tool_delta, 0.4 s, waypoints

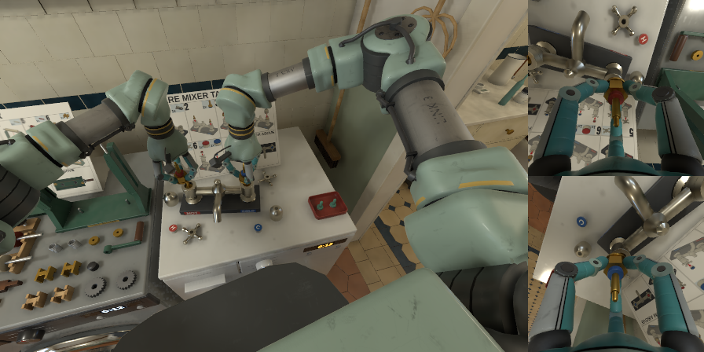R -53 476 420, -1 100 0, -34 0 94, 25, tips 0 -21 146, 17 10 146, -17 10 146. L -232 465 408, 0 100 -1, -65 0 -76, 24, tips 0 20 147, 18 -10 146, -17 -10 147. Base. Head -22 49. Camera 1483, 0 75 66, 100 0 0

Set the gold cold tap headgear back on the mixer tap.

R490514507500499480486t500513494i483490490m517490490 L487481519501499491485t499484493i485510491m519513489 B500500500 E500500
